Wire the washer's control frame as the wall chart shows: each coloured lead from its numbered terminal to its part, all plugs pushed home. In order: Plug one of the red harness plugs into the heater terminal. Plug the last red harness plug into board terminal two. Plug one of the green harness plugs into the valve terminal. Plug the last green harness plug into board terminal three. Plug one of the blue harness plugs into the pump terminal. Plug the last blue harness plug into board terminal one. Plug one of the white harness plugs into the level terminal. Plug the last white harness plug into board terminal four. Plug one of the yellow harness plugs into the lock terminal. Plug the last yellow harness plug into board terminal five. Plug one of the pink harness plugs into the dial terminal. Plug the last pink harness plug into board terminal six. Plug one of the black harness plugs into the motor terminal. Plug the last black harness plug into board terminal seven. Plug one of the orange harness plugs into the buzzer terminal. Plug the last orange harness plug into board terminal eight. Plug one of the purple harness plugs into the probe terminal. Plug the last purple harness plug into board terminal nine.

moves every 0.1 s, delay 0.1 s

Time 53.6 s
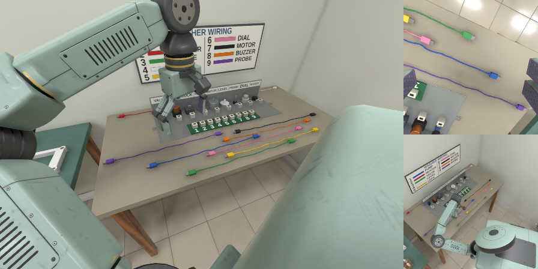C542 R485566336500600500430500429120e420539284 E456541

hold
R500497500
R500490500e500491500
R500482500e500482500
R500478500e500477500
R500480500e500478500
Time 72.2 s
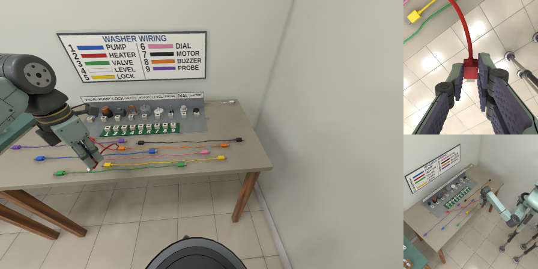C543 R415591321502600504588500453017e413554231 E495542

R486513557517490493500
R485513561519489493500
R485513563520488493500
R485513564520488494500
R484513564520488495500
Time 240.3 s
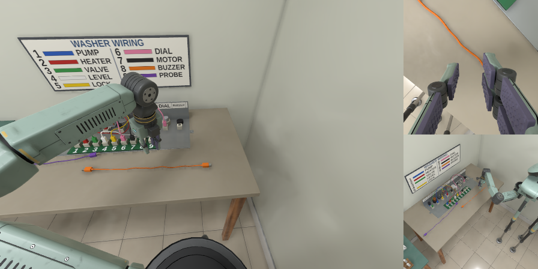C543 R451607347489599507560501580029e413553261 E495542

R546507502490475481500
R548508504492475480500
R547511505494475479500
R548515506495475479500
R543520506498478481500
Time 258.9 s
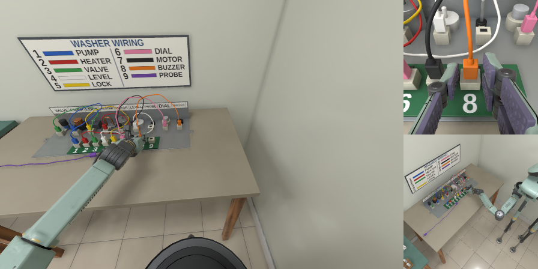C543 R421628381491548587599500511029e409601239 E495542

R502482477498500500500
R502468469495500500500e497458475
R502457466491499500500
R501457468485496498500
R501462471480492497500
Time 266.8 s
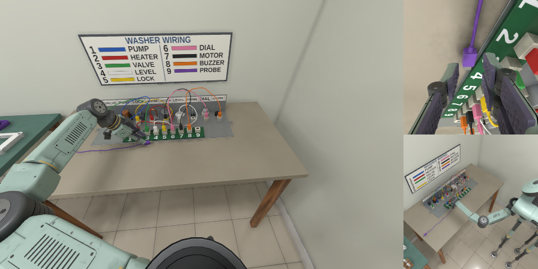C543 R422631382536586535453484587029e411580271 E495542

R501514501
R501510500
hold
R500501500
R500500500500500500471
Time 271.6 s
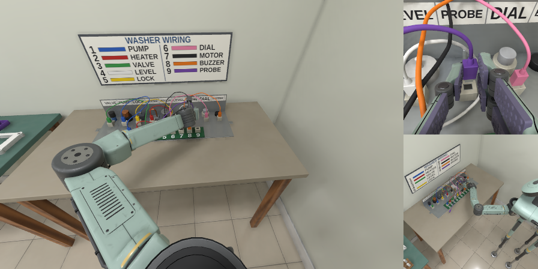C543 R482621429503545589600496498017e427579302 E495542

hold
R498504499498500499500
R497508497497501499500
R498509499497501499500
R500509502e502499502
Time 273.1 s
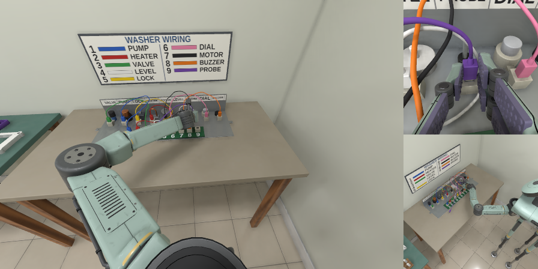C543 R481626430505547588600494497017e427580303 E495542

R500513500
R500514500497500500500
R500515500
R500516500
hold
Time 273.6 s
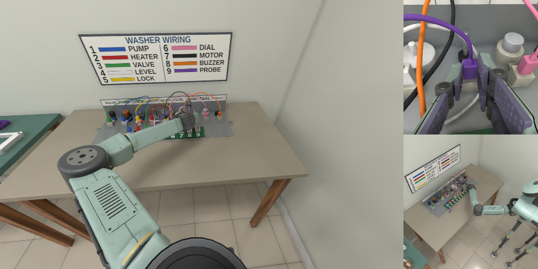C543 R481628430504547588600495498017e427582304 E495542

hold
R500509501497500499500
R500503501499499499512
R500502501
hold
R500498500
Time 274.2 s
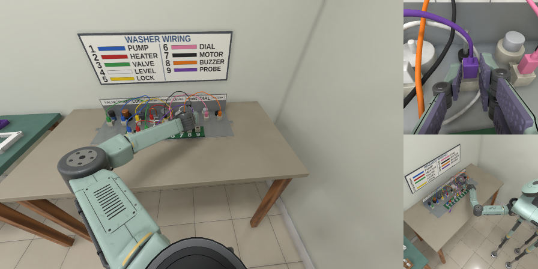C543 R481628429504548588600494498024e427583303 E495542

R499498498
R499490490e494488492
R498478481
R498460476
R498449474e490460479
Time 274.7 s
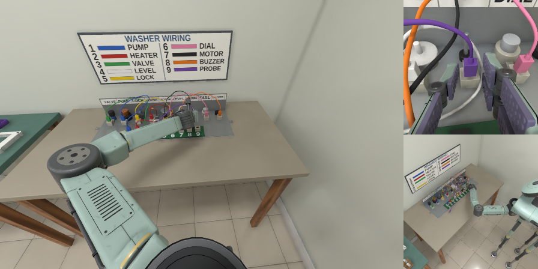C543 R481622425504548588600494498029e425577300 E495542

R498451465499500500500e489458473
R497460454498500500500e486460463
R495475445495501500500
R494486441492501500505
R490492440486503499500e487482453
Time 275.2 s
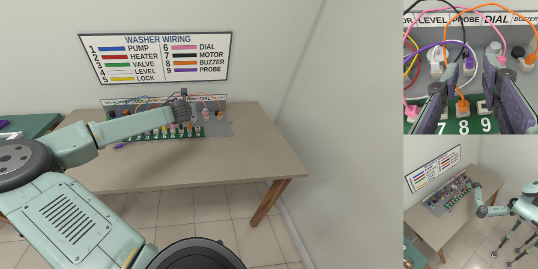C543 R480601404505551586600494498029e419558283 E495542

R485497443480506500500e486497456
R476503452477512501500e488502461
R468507461476517503500e491505470
R463508469476520504500
R461509474477522506500
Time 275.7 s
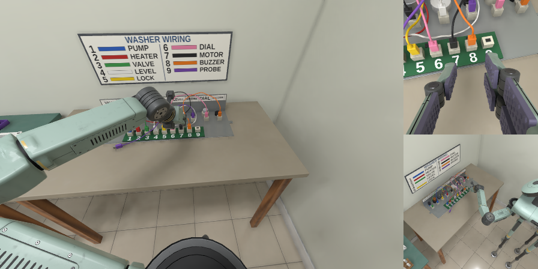C543 R470601376515576563599493485034e413555261 E495542

R460509480478523508500
R459509487478523510500
R457509495479524512500
R456509502481524514500
R455508508482523516500
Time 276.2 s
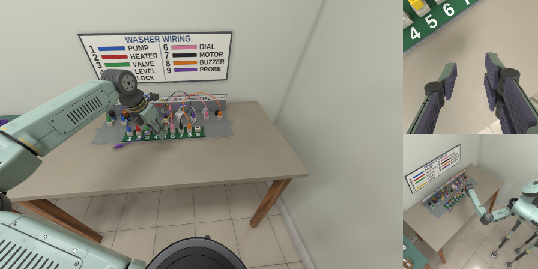C543 R449605366519596520586494449034e414557267 E495542

R455507514484522517500
R455508519486523519500
R454509522488523520500
R454511522490522520500
R454515521492522520500
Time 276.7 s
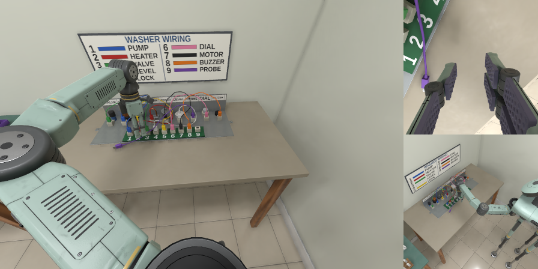C543 R425609373491599489559497419034e424554290 E495542

R457520518494521519500
R462523513495518517500
R472523507497513513500
R481521503499508509500
R490513501500504504500
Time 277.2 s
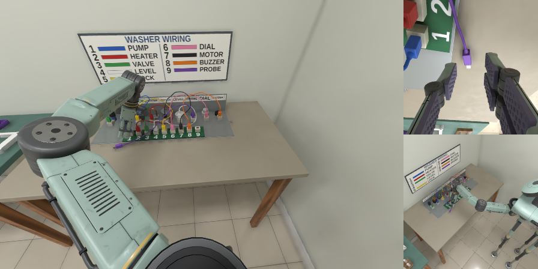C543 R406618380461591485532499405034e428558299 E495542

hold
hold
R500500500
R499501500500500501493
R495505499499500505500
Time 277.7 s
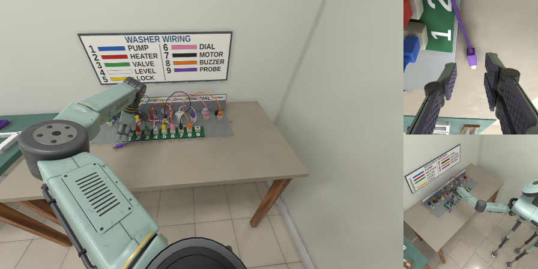C543 R402623380455588487527500404034e428559298 E495542

R490509498498499508500
R488514497498498509500
R487518496498498509500
R491519497
R496518499499500502500
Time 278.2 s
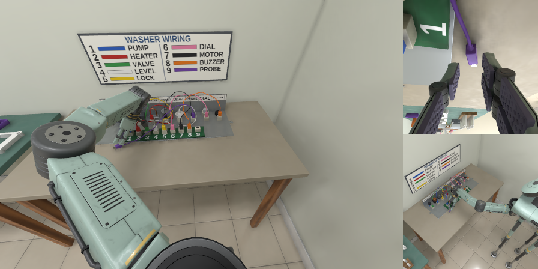C543 R397629379444581483529500404027e428561300 E495542

R499513500
R499509500
hold
hold
R500500500500500500473
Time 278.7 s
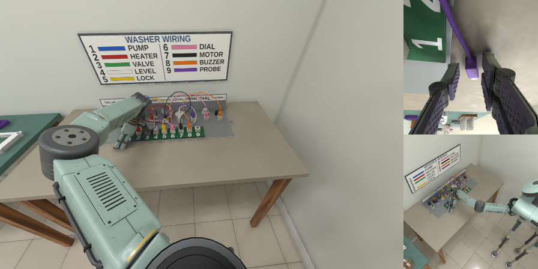C543 R396634379443580483529500404027e428564301 E495542

hold
hold
hold
hold
hold
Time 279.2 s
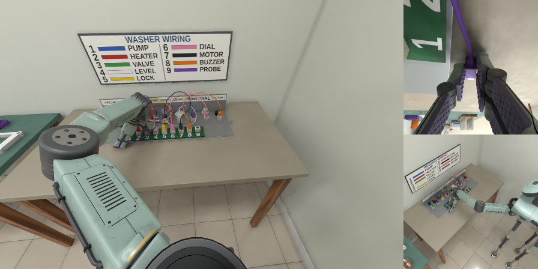C543 R396634379443580483529500404013e428564302 E495542

hold
hold
hold
hold
R503486500501497498500
R507471500502492496500
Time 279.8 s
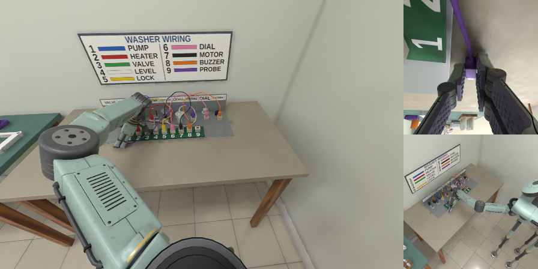C543 R396634379443580483529500404013e428564302 E495542

R514461499504483492500
R521464500506476488500
R529472501508472487500
R535480501509470488500
R538487501511470489500
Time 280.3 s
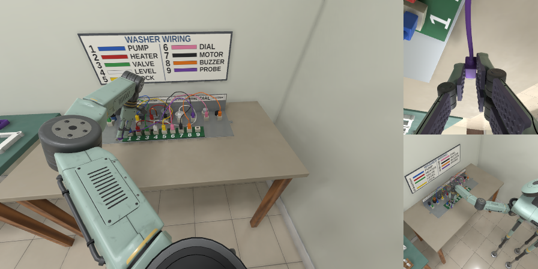C543 R403619379461589476555501416013e432559304 E495542

R540491501512470490500
R541493501513470491500
R541494502514471493500
R542495502516470494500
R543496502516470496500
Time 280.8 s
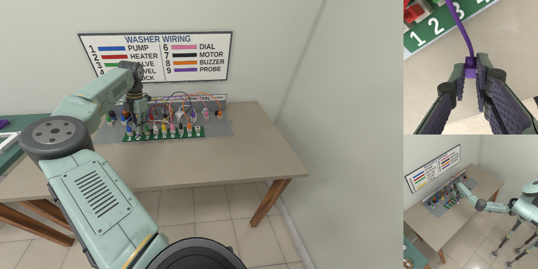C543 R426612380491599486593503463013e428557299 E495542

R542496502516470498500
R542497503516471499500
R543498502516470501500e495495489
R542497502515471503500e499499498
R541498503514471505500e504500507
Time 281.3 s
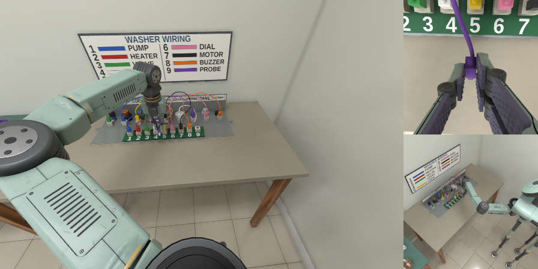C543 R449610382493599513598505519013e424553289 E495542

R542498503514470506500e511500517
R542498503513470508500e517505527
R541497503513470509500e527499534
R540497504511470511500
R539498505510470512500
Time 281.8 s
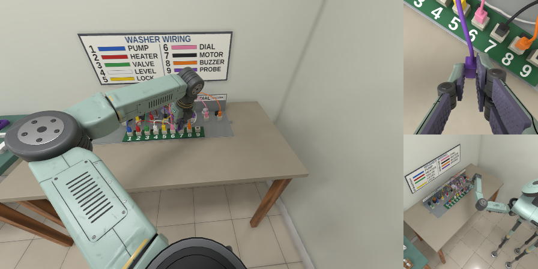C543 R472609384468591527573505569013e431553300 E495542

R540498506509469513500
R538498508507470514500e568495542
R536498511505470515500e574502539
R533498514504471515500e578508534
R524500521503476513500e572513525
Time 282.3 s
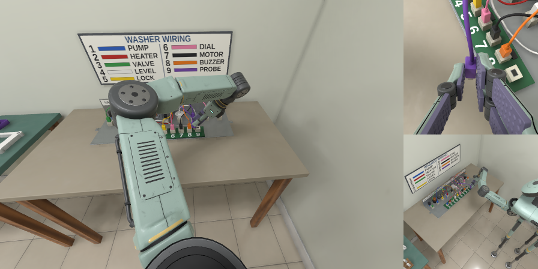C543 R492608389435575510523506597013e464549323 E495542

R514501528502481510500e570514519
R505504531501486508500e563518512
R498510531501491505500e550527510
R493517530501495503500
R489521525500497502500
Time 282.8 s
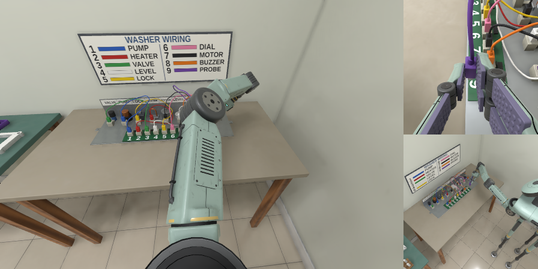C543 R498610403423562487487506599013e499560334 E495542

R490524516500499502500
R493521507
R495513503
hold
hold
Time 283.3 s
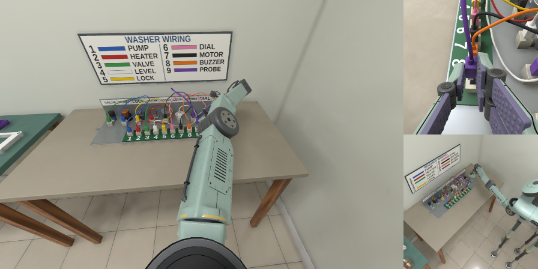C543 R494619410422560484484505599013e509573336 E495542

R500500500
R501502501501501500500
R503506501503503501500
R503508500504504501500
R500508500
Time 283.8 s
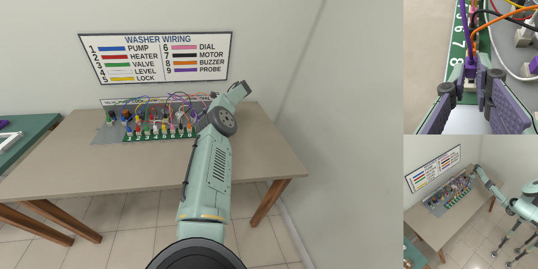C543 R495620410421560487486503599013e507572336 E495542

R497508500
R497509500
R497509500
R499508500
R501509500
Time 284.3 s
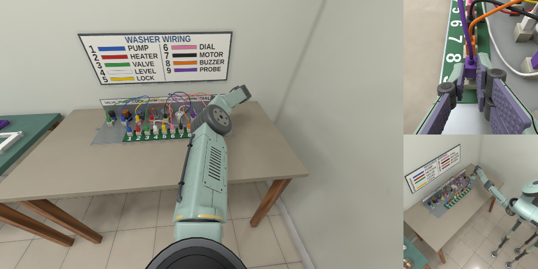C543 R494624410421560490488501599013e504572336 E495542

R501510500
R501510501
R500513501500500497500
R500515501
R500517501500501496500
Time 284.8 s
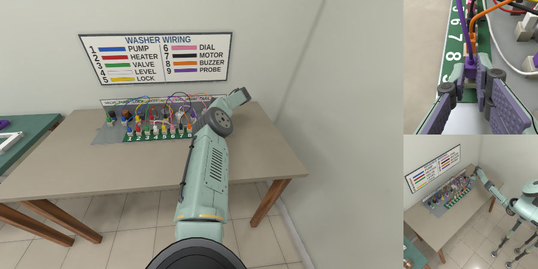C543 R494626410420559490488500599013e504574337 E495542

R500514501
R500515501
hold
hold
R500508501499500499500
R500503501499500500512
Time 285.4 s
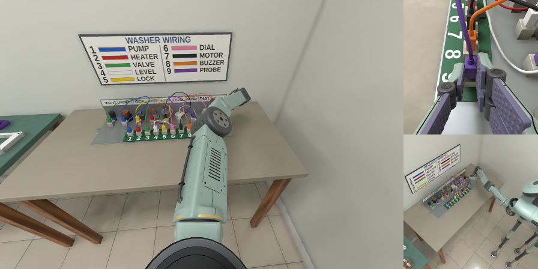C543 R494627410421560491488499599013e504574337 E495542

R500501501499501500500
hold
hold
R502499500500500498500
R512497501501500493500
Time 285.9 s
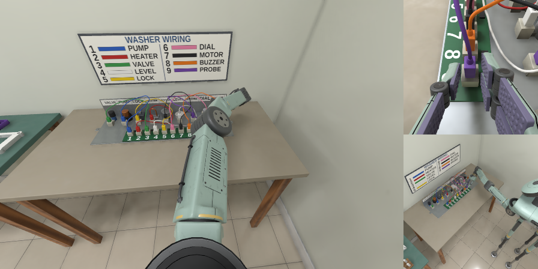C543 R494627410420560491488500599025e504573336 E495542

R523490502501500487500
R531475500501500483500
R533463494501500483500
R524456479501500488500
R513458463501499493500
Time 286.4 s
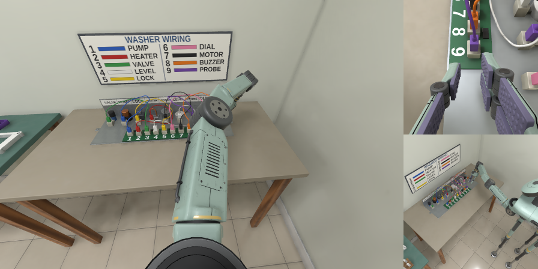C543 R508615409437578493489501599025e503565335 E495542

R506467449500499495500
R505480442500500495540
R505489444500500490540e453467478
R504494451500499485540
R503497464500499484538
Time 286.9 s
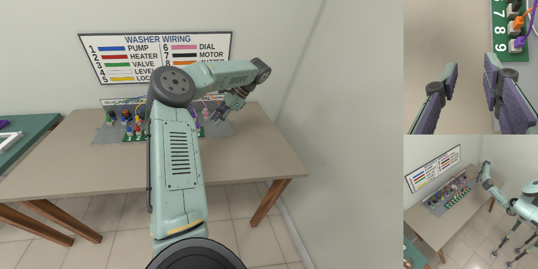C543 R512602382449586495490499599036e480543326 E495542

R502500478500499486500
R502501490499499491500
hold
hold
hold
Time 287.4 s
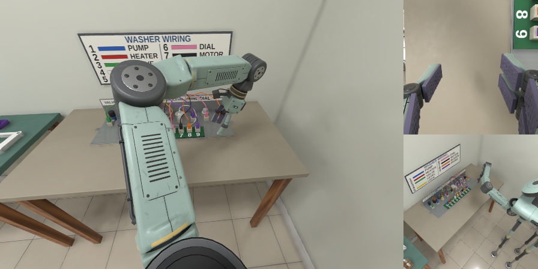C543 R514601374464593496489500599070e466538319 E495542

hold
hold
R499501500
hold
R499501500
hold
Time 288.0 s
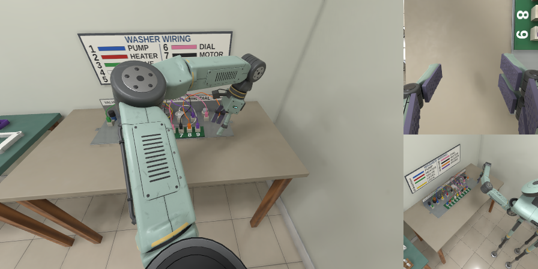C543 R513602374464593495488501599070e466539319 E495542

hold
hold
hold
hold
hold
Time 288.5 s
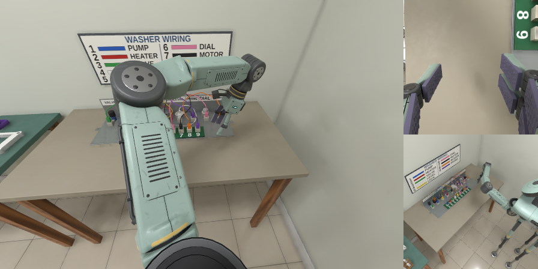C543 R513602374464593495488501599070e466539319 E495542

hold
hold
hold
hold
hold
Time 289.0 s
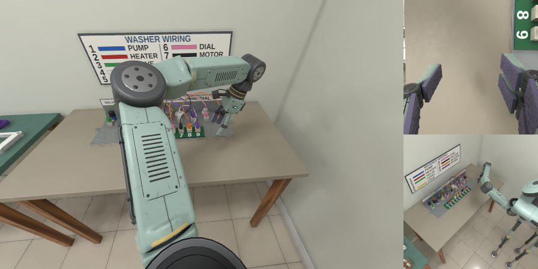C543 R513602374464593495488501599070e466539319 E495542

done
